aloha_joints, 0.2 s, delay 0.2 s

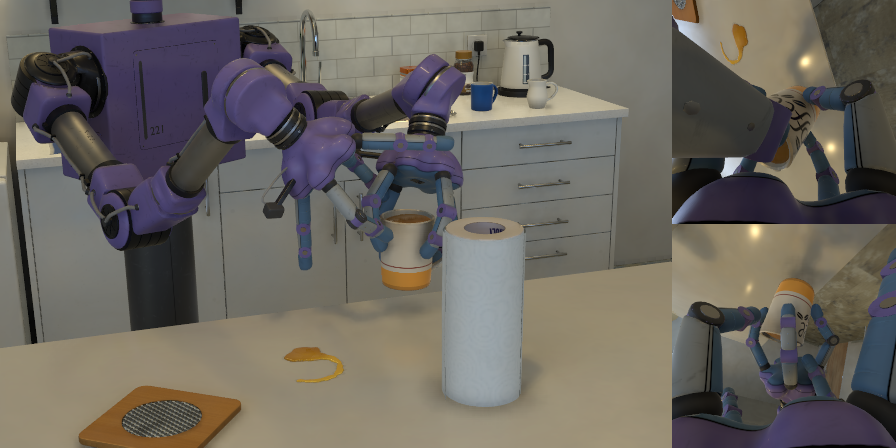R joints 56 7 76 90 -128 -66, 784 -160 1192, 37 61 -70, -67 70 25, 93, tips 0 -56 179, 145 0 159, 0 56 179, -145 0 158. L joints 72 -20 38 52 -107 43, 804 -123 1127, 21 -50 -84, -94 14 -32, 74, tips 0 49 178, 48 1 177, -2 -45 177, -50 0 178. Camera 1782 -1286 1633, -67 69 -29, 72 69 -2
[1.260, -0.357, 0.657, 0.913, -1.875, 0.745, 0.38, 0.000, 0.049, 0.178, 0.048, 0.001, 0.177, -0.002, -0.045, 0.177, -0.050, 0.000, 0.178, 0.983, 0.126, 1.318, 1.579, -2.232, -1.145, 0.48, 0.000, -0.056, 0.179, 0.145, 0.000, 0.159, 0.000, 0.056, 0.179, -0.145, 0.000, 0.158]

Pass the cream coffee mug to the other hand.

[1.258, -0.357, 0.665, 0.917, -1.884, 0.750, 0.30, -0.001, 0.019, 0.165, 0.018, -0.005, 0.165, 0.006, -0.008, 0.159, -0.011, 0.009, 0.160, 0.967, 0.078, 1.280, 1.480, -2.153, -1.216, 0.48, 0.000, -0.057, 0.179, 0.146, 0.000, 0.158, 0.000, 0.057, 0.179, -0.147, 0.000, 0.157]
